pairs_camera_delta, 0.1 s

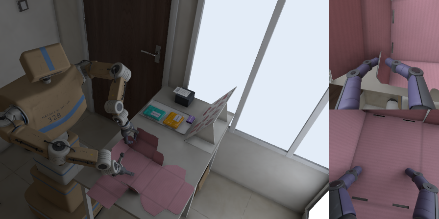R -230 342 1509, 16 27 95, 91 34 -25, 93, tips 0 -56 146, 0 53 146. L -191 186 1601, 19 65 74, -50 71 -50, 10, tips 0 10 143, 0 -16 147. Base. Camera 1297, 10 -74 -66

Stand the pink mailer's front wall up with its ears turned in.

R: position x=-5 y=+10 z=+11 rotation rx=-1.2 ry=-0.5 rz=-0.8 grip=+3 thumb thumb_x=+0 thumb_y=-8 thumb_z=-1 index index_x=+0 index_y=-4 index_z=+2 | L: position x=-14 y=-11 z=+5 rotation rx=+0.2 ry=-4.8 rz=+3.3 grip=+63 thumb thumb_x=+0 thumb_y=+40 thumb_z=+3 index index_x=+0 index_y=-34 index_z=-1 | base forward=+0 left=+0 turn_left=+0.0
